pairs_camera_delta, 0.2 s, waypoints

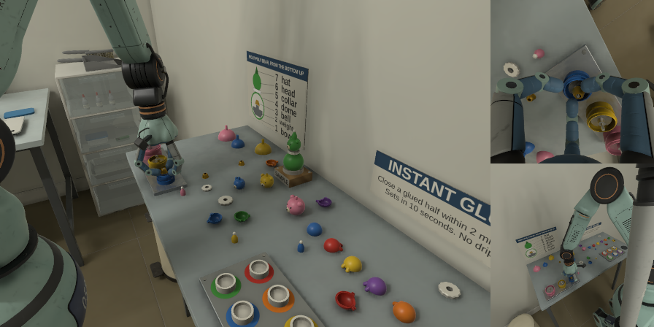R -199 23 822, 10 90 42, -78 -20 59, 27, tips 0 -22 133, 19 11 133, -19 11 132. Base. Camera 1239, -4 -88 -47

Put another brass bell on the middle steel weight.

position x=+0 y=-9 z=-5 grip=+3 thumb thumb_x=+0 thumb_y=-2 thumb_z=+0 index index_x=+1 index_y=+1 index_z=+0 middle middle_x=+0 middle_y=+0 middle_z=+0 | base forward=+0 left=+0 turn_left=+0.0
